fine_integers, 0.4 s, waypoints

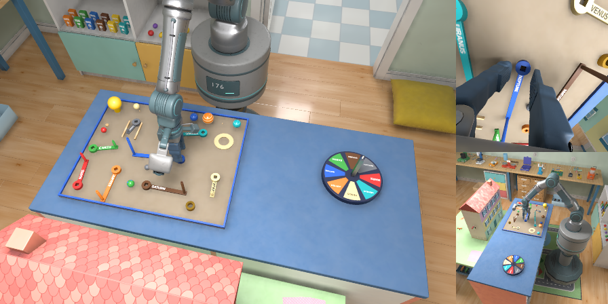R 587 -56 52, 8 2 -100, 99 13 8, 38. Base. Camera 1153 265 1009, -54 -14 -83, -22 97 -1
58745,-5634,5225,20416,23189,1035,3759,0,0,0

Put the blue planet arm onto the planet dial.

58883,-5422,4756,20829,22750,1105,3759,0,-3,1
